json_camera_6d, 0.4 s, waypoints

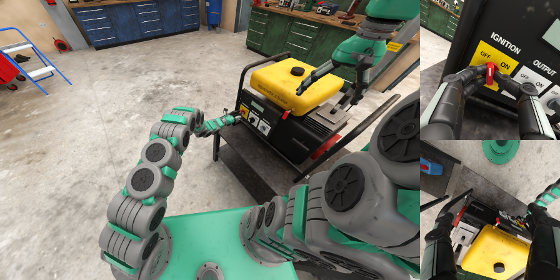R 353 -137 423, 0 62 79, -92 -30 24, 126, tips 0 -75 146, 12 74 147, -12 74 147. L 219 -190 995, 83 -44 35, 50 31 -81, 5, tips 0 12 145, 12 -11 146, -12 -10 146. Camera 865, 0 -62 -79
{"right": {"position": [0.353, -0.137, 0.423], "rotation": [-0.384, 0.726, -0.570, -0.924, -0.302, 0.237], "gripper": 0.126, "thumb": [0.000, -0.075, 0.146], "index": [0.012, 0.074, 0.147], "middle": [-0.012, 0.074, 0.147]}, "left": {"position": [0.219, -0.190, 0.995], "rotation": [-0.247, -0.844, -0.476, 0.501, 0.310, -0.808], "gripper": 0.005, "thumb": [0.000, 0.012, 0.145], "index": [0.012, -0.011, 0.146], "middle": [-0.012, -0.010, 0.146]}}

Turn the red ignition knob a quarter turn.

{"right": {"position": [0.353, -0.137, 0.423], "rotation": [-0.383, 0.726, -0.570, -0.924, -0.302, 0.237], "gripper": 0.126, "thumb": [0.000, -0.075, 0.146], "index": [0.012, 0.074, 0.147], "middle": [-0.012, 0.074, 0.147]}, "left": {"position": [0.219, -0.190, 0.995], "rotation": [0.225, -0.296, -0.928, 0.512, 0.847, -0.146], "gripper": 0.000, "thumb": [0.000, -0.017, 0.127], "index": [0.012, 0.012, 0.133], "middle": [-0.012, 0.013, 0.133]}}
